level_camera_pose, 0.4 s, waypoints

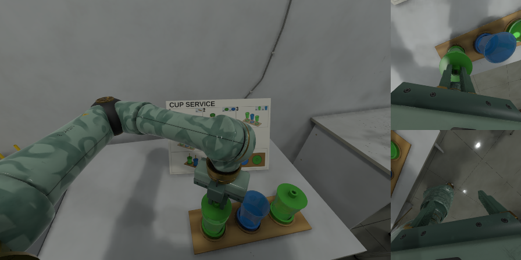R 398 305 -45, 1 100 0, 87 -1 -49, 102. L 55 387 207, -1 100 0, 91 0 -42, 20. Base. Head 27 37. Camera 541, 0 60 80, 100 0 0
R600576239501600500587499451102 L514597302499600500591500458020 B500500500 E500500

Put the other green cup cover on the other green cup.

L514601301500600500591500458012
